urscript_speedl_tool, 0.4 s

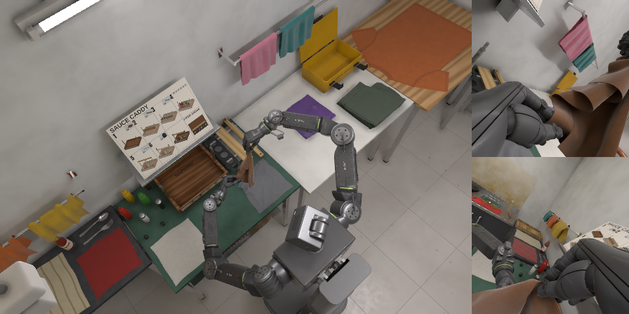R -86 1400 798, -34 89 -31, -85 -43 -31, 0, tips 13 34 106, 16 44 106, 3 42 107, -11 38 102, -24 40 91. L -144 1566 733, 96 5 26, 26 0 -96, 0, tips 13 -36 105, 19 -44 105, 4 -39 106, -10 -38 103, -24 -40 92. Base. Camera 1821, -9 87 48, 99 10 0

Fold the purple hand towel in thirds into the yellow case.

speedl(in_tool([-0.020, -0.049, 0.007, -0.04, 0.00, 0.42]), a=5) # right
rq_move(254) # right
set_thumb([0.000, 0.000, 0.000]) # right
set_index([0.000, 0.000, 0.000]) # right
set_middle([0.000, 0.000, 0.000]) # right
set_ring([0.000, 0.000, 0.000]) # right
set_little([0.000, 0.000, 0.000]) # right
speedl(in_tool([0.059, 0.011, -0.030, 0.27, -0.37, 0.00]), a=5) # left
rq_move(254) # left
set_thumb([0.000, 0.000, 0.000]) # left
set_index([0.000, 0.000, 0.000]) # left
set_middle([0.000, 0.000, 0.000]) # left
set_ring([0.000, 0.000, 0.000]) # left
set_little([0.000, 0.000, 0.000]) # left
set_base([0.000, 0.000, 0.000])
